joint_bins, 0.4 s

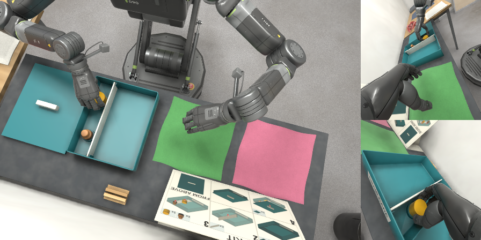R joints 70 49 -65 132 48 -78 50, 430 -104 49, 2 3 -100, 89 46 3, 41, tips 14 19 124, 22 74 126, 4 75 126, -12 67 122, -28 69 109. L joints 62 61 -30 104 103 -91 -38, 452 285 138, 0 0 -100, -26 97 0, 77, tips 15 -1 125, 21 -93 126, 4 -92 125, -13 -93 122, -27 -94 107. Torso joints 185. Base. Camera 685 261 982, -25 -5 -97, -23 97 0

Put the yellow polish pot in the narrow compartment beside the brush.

150 124 135 130 152 114 131 134 129 123 128 128 134 128 128 134 128 128 135 128 128 136 128 152 72 102 64 110 108 70 207 128 128 128 128 128 128 128 128 128 128 128 128 128 128 128 128 128 128 128
